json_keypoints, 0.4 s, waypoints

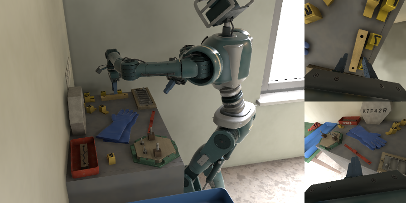R 229 220 127, 13 82 -56, 99 -15 0, 0. L 567 233 55, 0 0 -100, 76 -65 0, 44. Base. Camera -478 1353 716, 52 -74 -44, -82 -57 -1
{"right": {"points": [213.2, 122.4, 195.2, 219.0, 221.7, 127.5, 238.7, 218.6, 127.5]}, "left": {"points": [567.1, 233.3, 175.0, 591.1, 212.7, 54.9, 542.3, 254.0, 55.1]}, "base": [0.0, 0.0, 0.000]}

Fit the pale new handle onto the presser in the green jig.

{"right": {"points": [213.2, 122.4, 195.2, 218.9, 221.8, 127.5, 238.7, 218.7, 127.6]}, "left": {"points": [574.4, 234.7, 151.4, 598.3, 213.9, 31.3, 549.8, 255.5, 31.5]}}
